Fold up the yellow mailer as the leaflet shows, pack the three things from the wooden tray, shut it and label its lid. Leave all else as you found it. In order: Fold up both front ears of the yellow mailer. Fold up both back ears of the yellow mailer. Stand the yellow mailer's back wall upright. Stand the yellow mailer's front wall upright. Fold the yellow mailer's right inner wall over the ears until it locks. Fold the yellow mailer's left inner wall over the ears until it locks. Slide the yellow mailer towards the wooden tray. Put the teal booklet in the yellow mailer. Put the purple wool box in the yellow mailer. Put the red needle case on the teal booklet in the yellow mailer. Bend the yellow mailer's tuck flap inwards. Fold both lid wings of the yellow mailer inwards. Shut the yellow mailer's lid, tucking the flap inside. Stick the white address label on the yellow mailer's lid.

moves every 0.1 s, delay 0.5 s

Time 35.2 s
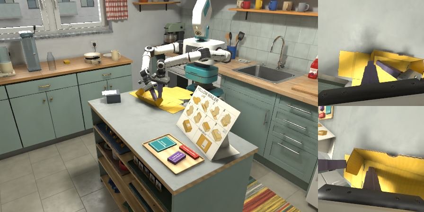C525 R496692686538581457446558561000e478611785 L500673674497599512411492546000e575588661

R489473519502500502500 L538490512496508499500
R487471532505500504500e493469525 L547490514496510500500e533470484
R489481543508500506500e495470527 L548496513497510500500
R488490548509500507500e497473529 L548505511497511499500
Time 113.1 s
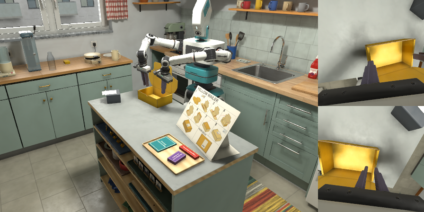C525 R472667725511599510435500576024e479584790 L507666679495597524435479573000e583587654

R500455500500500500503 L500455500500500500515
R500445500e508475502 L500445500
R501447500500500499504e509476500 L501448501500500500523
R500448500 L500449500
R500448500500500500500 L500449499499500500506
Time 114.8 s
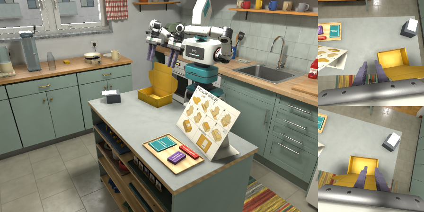C525 R482610714472593478436499577028e493554804 L522610666471593478436499577029e612553657

R500500500 B495500483
B492500470
R500499502 L499500502 B489500458
R500500502 B486501448
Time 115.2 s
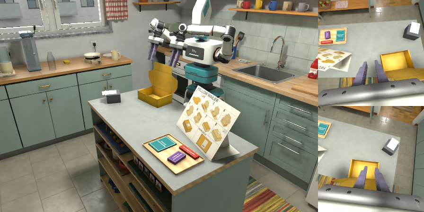C525 R482610714471593476436500577028e493554804 L522610665471593476436500577029e612553658

B484501440
R500500501 B482501433
L500499501 B480501428
B479502424
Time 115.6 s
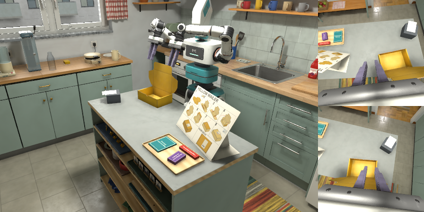C525 R481610723470593478441500581028e498554815 L517610672470593478441500581029e605553659

L501500501500501501500 B479502423
B480501424
L500500499 B481501427
B482501432
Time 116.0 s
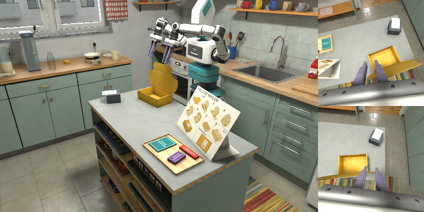C525 R480610751466593484458500591028e516554839 L506610694466593484458500591029e590553665

B484501439
B486501448
B488501458
B491500469
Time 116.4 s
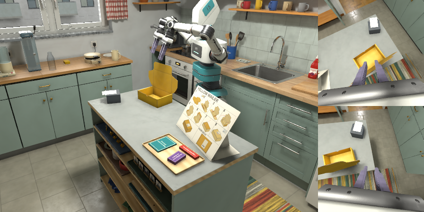C525 R487610784463593492480500598028e542555861 L499610723463593493481500598029e574553674

R500500499 L500500499 B495500481
R499500499 B499500492
R499500498 L499501498 B502500494
B504500487
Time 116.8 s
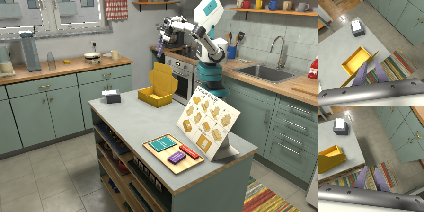C525 R497610807463593499497500600028e563555873 L498610745462593499498500600029e564553683

L500500500 B507500476
B509500465
R499501502 L499500501 B512499456
L499500501 B514499448
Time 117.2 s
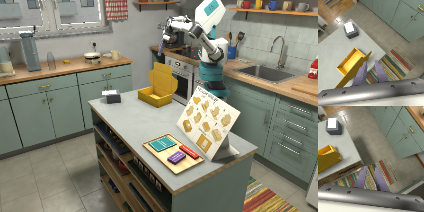C525 R500610814463593501502500600028e568554875 L499610751462593501503500600029e562553686

B516499441
B517499435
L500500501 B519499430
B520499425
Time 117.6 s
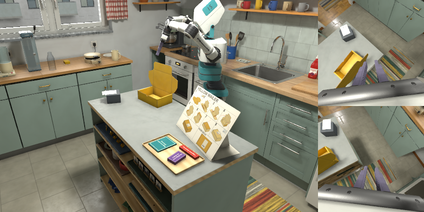C525 R501610824463593504511500599028e574554881 L494610762462593505512500599029e549553692

R500500501 B521498422
B521498420
R501500501500501500500 B521498420
L501500500 B521499421
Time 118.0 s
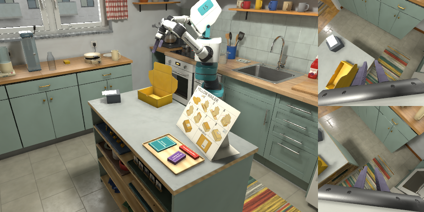C525 R504610847464593511529500596028e587555890 L486610787464593511530500596029e527553710

L501500500500500500500 B521499423
L500500500 B520499425
B519498430
B517499436
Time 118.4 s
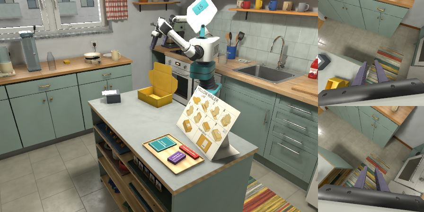C525 R515610876468593519551500586028e606555897 L483610822468593519551500586029e504553737

R500499499 B515499442
B513499449
L500500499 B512500458
R500500500 L500500499 B509500467
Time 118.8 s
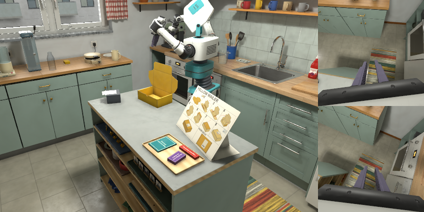C525 R532610900473593526570500572028e625554900 L488610855473593526570500572029e490553767

B506500476
R499500499 B504500486
R499500499500499500500 L499499499
L498500499 B503500502
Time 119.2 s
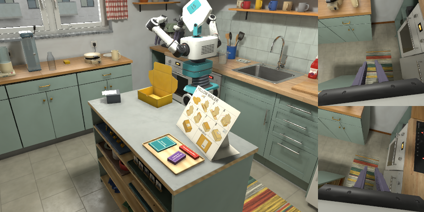C525 R547610914478593530581500559028e638554899 L497610878478593530581500559029e484553789

B506500506
B511500509
B516500513
B520500517
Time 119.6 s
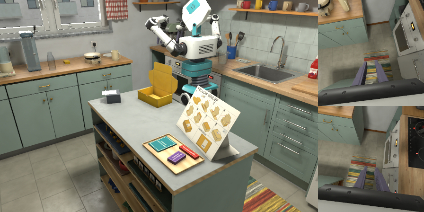C525 R554610919480593531584500554028e642554898 L501610885480593532584500554029e482553796

B524500520
L500500500500499500500 B527501523
R499500500 B531501526
L499501500 B535501529
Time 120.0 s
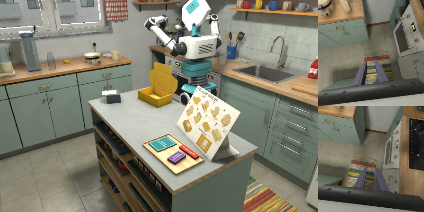C525 R549610921479593531583500556028e637555903 L497610886479593532583500555029e480553796

B539501533
B543501536
B546502539
B549502542
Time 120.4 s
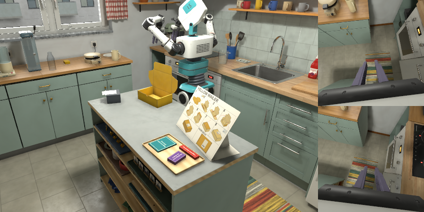C525 R535610927477593529579500561028e622554915 L485610888477593530579500561029e474553798

B552502544
B555502547
B558503549
L499500499 B560503552
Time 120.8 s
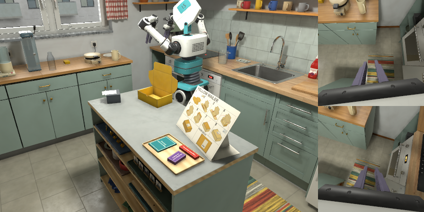C525 R511610934474593527572500569028e598554933 L466610891474593527572500569029e463553800

B563503554
R499500499 B565503555
B567504557
B569504559
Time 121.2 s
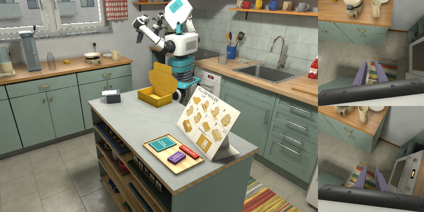C525 R479610940471593523562500578028e564554951 L440610891470593524562500578029e449553801

B571504560
B572504561
B573504562
B574504563
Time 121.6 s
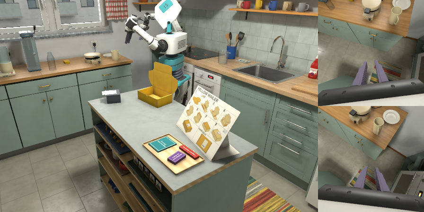C525 R440610941467593518548500588028e521554966 L409610886467593518548500588029e433553798

B575504563
B575504564
B575505564
B575505564
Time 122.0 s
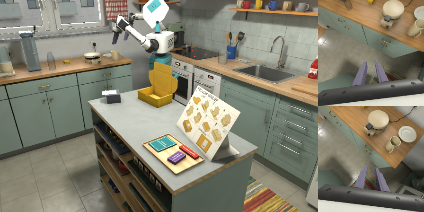C525 R396610935465593511531500595028e471554974 L377610875464593512531500595029e416553793

B575504564
B574504563
B574504563
B573504562
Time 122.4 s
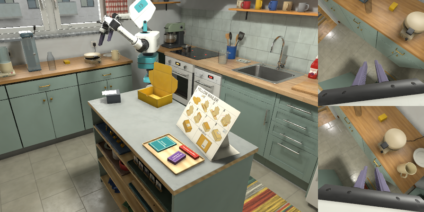C525 R352610920463593504512500599028e419554973 L345610858463593505512500599029e399553785

B572504561
B570504559
B568504558
B566504557
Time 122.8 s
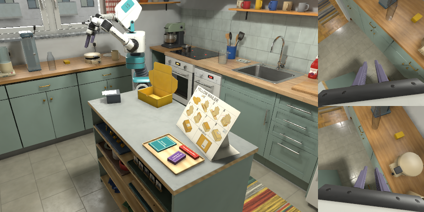C525 R313610896463593497493500600028e367554961 L317610834462593497493500600029e385553773

B564503555
B562503553
B560503551
B557502548
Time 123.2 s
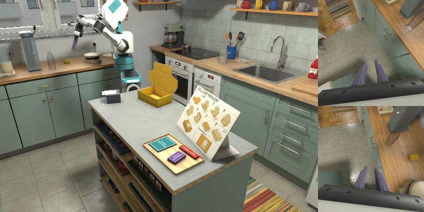C525 R279610867464593491475500597028e322554942 L295610807463593491475500597029e373553759

B554502546
B551502544
B548502541
L500500500 B545501538
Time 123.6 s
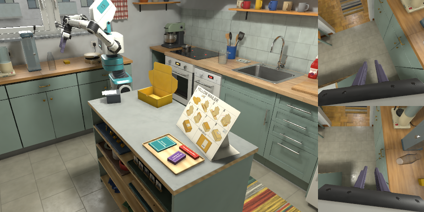C525 R255610836466593485459500591028e285554917 L281610779465593485459500591029e366553746

R500500501 B542501535
B538501532
B534501529
B530501525
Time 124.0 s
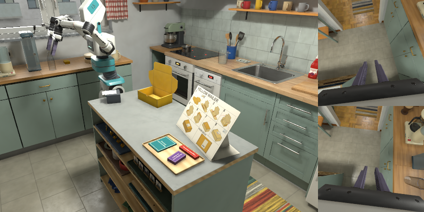C525 R239610808469593480447500585028e258554893 L272610755468593480447500585029e361553734

B526501522
B522500519
B518500515
R500499502 L500500501 B514500512
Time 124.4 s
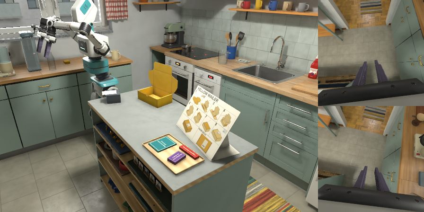C525 R229610785471593477438500579028e240554873 L267610736470593477438500579029e358553725

B509500508
L500499501 B505500505
hold
R501500500
